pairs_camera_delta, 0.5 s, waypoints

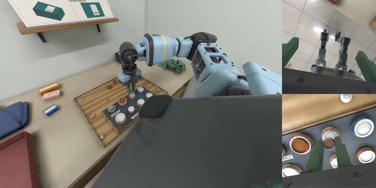R -55 -21 535, -1 71 71, 76 -45 46, 22. L -241 140 26, 0 70 71, 51 -61 61, 110. Base. Head -60 45. Camera 437, 0 -70 -71

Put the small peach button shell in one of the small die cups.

R: position x=+2 y=+4 z=+6 rotation rx=+0.0 ry=+0.2 rz=-0.1 grip=-3 | L: position x=-1 y=+0 z=+0 | head pan=+0.0 tilt=-0.1
